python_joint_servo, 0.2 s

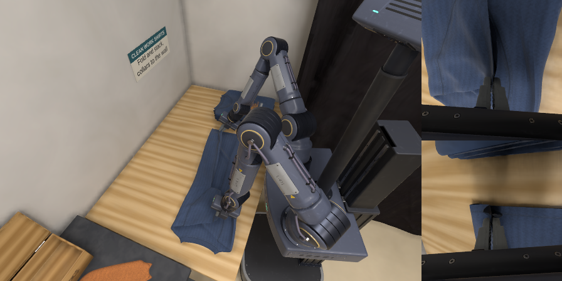R joints 61 37 17 121 15 -18 32, 387 -454 44, 48 -15 -86, -84 20 -50, 3. L joints -45 56 -29 131 -13 -13 -64, 370 69 56, 31 -10 -95, -92 22 -32, 3. Torso joints 580. Base. Camera 328 483 980, 9 -67 -74, -100 -9 -5
right.servo_j([1.071, 0.650, 0.299, 2.110, 0.258, -0.316, 0.551])
right.gripper.move(0.003)
left.servo_j([-0.793, 0.981, -0.505, 2.285, -0.228, -0.232, -1.111])
left.gripper.move(0.003)
torso.move(0.580)
base.move(0.000, 0.000, 0.000)

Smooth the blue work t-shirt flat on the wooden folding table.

right.servo_j([1.103, 0.678, 0.316, 2.120, 0.227, -0.347, 0.555])
right.gripper.move(0.005)
left.servo_j([-0.776, 1.026, -0.494, 2.290, -0.191, -0.292, -1.140])
left.gripper.move(0.000)
base.move(0.000, 0.000, 0.001)
